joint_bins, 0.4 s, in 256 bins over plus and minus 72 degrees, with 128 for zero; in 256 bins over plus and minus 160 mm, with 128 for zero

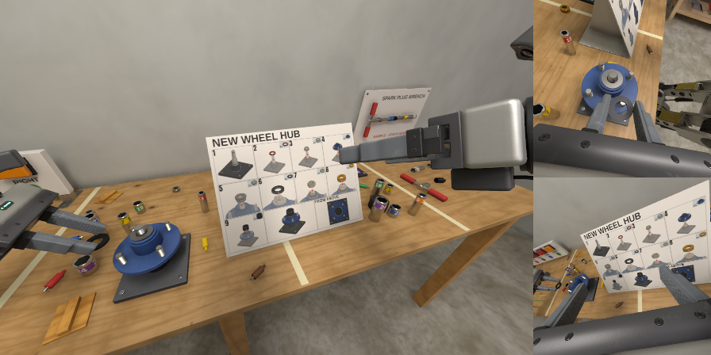R joints 71 57 -31 140 -97 73 50, 375 -105 1164, 61 63 -48, 60 -76 -25, 110. L joints 122 118 -104 124 -59 82 -50, 290 351 1013, 34 -61 -71, -87 -49 0, 35. Torso joints 379. Base. Camera 128 13 1273, 83 12 -54, 14 -99 0

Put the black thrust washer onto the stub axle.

128 128 128 128 128 128 128 255 125 113 123 133 119 107 149 59 128 128 128 128
